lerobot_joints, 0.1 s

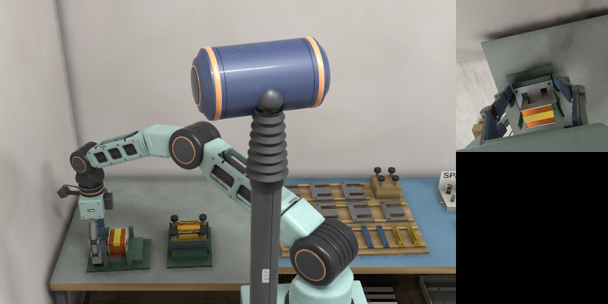R joints -48 63 12 55 -11 62 -33, 424 531 42, -1 1 -100, 100 1 -1, 102. Torso joints 347. Base. Camera -963 244 1170, 85 -4 -52, -6 -100 -1
{"j1.pos": -47.9, "j2.pos": 63.3, "j3.pos": 11.5, "j4.pos": 55.2, "j5.pos": -10.8, "j6.pos": 62.5, "j7.pos": -32.5, "grip.pos": 74, "t1.pos": 346.5, "forward.pos": 0.0, "left.pos": 0.0, "turn_left.pos": 0.0}

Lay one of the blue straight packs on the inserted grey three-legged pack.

{"j1.pos": -47.8, "j2.pos": 61.9, "j3.pos": 11.7, "j4.pos": 55.2, "j5.pos": -10.7, "j6.pos": 63.8, "j7.pos": -32.6, "grip.pos": 74, "t1.pos": 346.6, "forward.pos": 0.0, "left.pos": -0.1, "turn_left.pos": 0.0}
